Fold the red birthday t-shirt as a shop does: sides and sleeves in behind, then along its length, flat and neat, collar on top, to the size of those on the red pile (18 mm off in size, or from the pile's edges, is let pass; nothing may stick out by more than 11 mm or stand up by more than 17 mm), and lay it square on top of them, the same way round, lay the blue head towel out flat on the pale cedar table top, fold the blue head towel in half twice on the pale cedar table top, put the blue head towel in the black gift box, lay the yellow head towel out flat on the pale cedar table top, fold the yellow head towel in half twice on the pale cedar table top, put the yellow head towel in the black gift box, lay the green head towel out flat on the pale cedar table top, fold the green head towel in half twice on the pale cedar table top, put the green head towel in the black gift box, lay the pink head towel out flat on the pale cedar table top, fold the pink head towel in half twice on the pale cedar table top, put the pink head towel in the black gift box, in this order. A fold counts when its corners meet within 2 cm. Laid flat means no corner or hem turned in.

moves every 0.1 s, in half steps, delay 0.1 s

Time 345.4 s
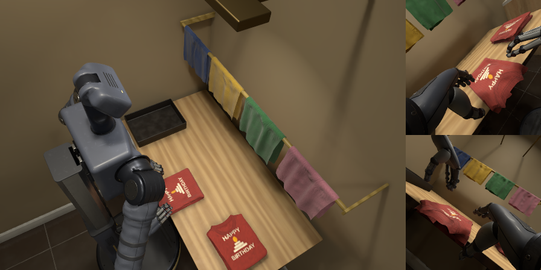C555 R466857383553562558541421546096t515487623i521602625m504606625r487607622l472602603e446783298 L452844425527596501404527495072t515497624i522409625m503410626r488409621l473408608e355785475

R500502500t500501500i500503499r500499500 L498506499501498494500t500501500i499499500m501498500r500499500
L495510497501498489500
Rt500502500i500502499m500498500r500499500l500501499 L493510497502498486500t500502500i500498500m500498500r500498500l500498499
L489514495501498483500e488496488
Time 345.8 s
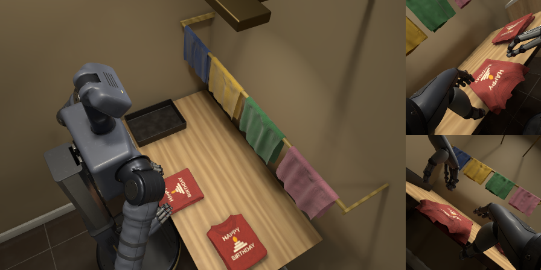C555 R466857383553562558541421546096t515489623i521603625m504606625r488606622l472602603e446783298 L452845425533594502406533494074t515498624i521408625m504408626r488408621l473408608e354784473

R500502500t500501501i500501500m500498500r500499500l500501500 L490516493502498481500t500502500i500498500m500498500r500498500l499497499e492498489
Rr500499500 L489518495503498479500
Rt500501501i500502499m500499500r500498500 L489518495501496478500t500502500i500498500m500498500r500498500l499496498
R499502502m500499500 L490520493500496480500t500502500
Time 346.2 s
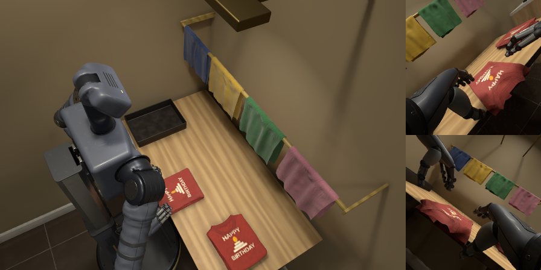C555 R466857383553562558541421546096t515490624i521603625m504604625r488605622l472602603e446783298 L450848424546589505412547493078t515500624i521406625m504406626r488406621l472406607e352784471

Rt500502500i500499500m500498500r500498500l500499501 L490518493500496480500t500502500i500498500m500498500r500498500l500497499
L490518493503498479500
R500502500t500502500i500498500r500499500 L489518495503498479500t500502500i500498500m500498500r500498500l500495498
Rm500499500r500499500 L491518496501496478500r500498500
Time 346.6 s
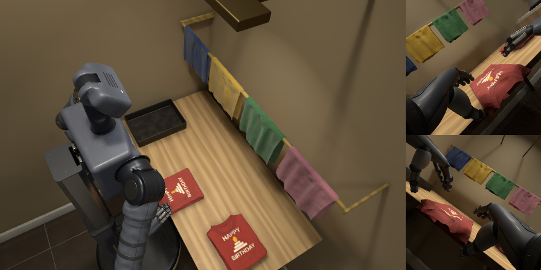C555 R465858383553562558541421546095t515492624i521602625m504602625r488602622l472601604e445784298 L448852423559580507420560492083t515502624i521404625m504404626r487404621l472404607e354786469

R500502500503500499500m500498500r500498500l499500500 L492518494501496478500t500502500i500498500m500498500r500498500
L490520493503498479500
Rt500501500i500499500m500498500 L490520493502498481500t500502500i500498500m500498500r500498500l500499499
Rl500501500 L493516497501496483500i500499500
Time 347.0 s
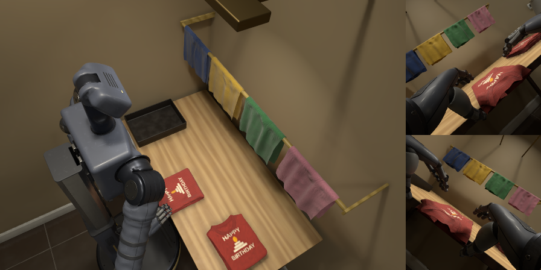C555 R466858383553561559541421545093t515493624i521601625m504600625r488601622l472599605e446784299 L446855421571570509431572492087t515504624i521402625m504402626r487402622l473402606e358790466

R499502502t500501500r500499500 L493514497500496485500
L495510497501498489500l499497499
L497506496501500494500
L498504499502500496500
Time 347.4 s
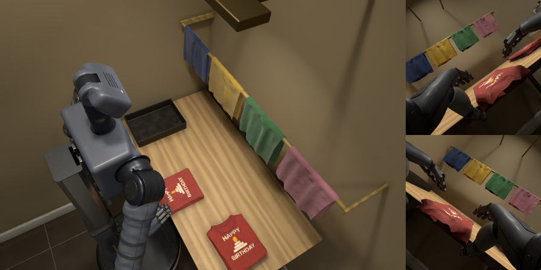C555 R465858383553561559541421545090t515494624i521600625m504600625r488600622l472600605e445784299 L445858421578562511439579491089t515506624i521401625m504401626r487401622l472402606e361793462

hold
L500500500500500500500
hold
hold
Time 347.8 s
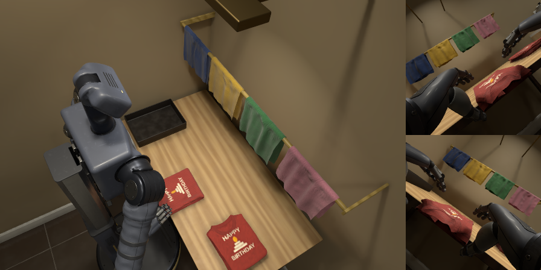C555 R465858383553561559541421545090t515494624i521600625m504600625r488600622l472600605e445784299 L445858421578561511439579491089t515506624i521401625m504401626r487401622l472401605e362793462

R499504502 L501504498
R497508505i500499500 L504508495
R498508508 L504510495
R499508506 L504510495
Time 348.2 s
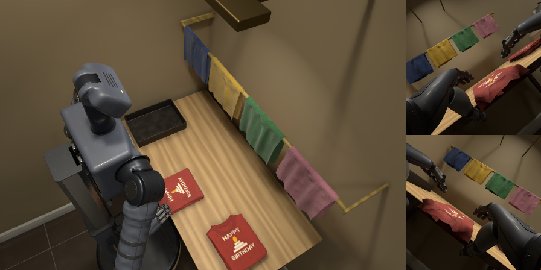C555 R465859384553561559541421545090t515494624i521599625m504600625r488600622l472600605e445785301 L446859420578561511439579491089t515506624i521401625m504401626r487401622l472401605e363794461

R499510506 L504510495
R497510507499500502500t500501500m500499500l500499500 L504508495
R498510508 L504508497
R499508506 L505510498
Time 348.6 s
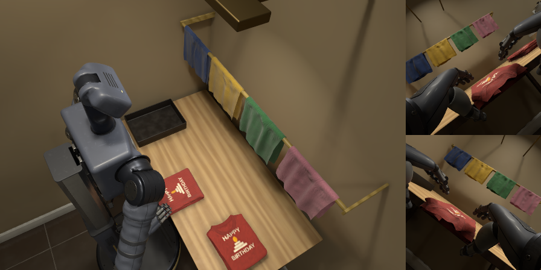C555 R465861385553561559541421546089t516495624i521598625m504599625r488600622l472599605e445787302 L447861419578561511439579491089t515506624i521401625m504401626r487401622l472401605e364795460

R501508507l501498501 L506510496
R501508507 L506508496
R501510507r500499500 L505508498t500499500i500501500r500501500
R501508507 L507508499
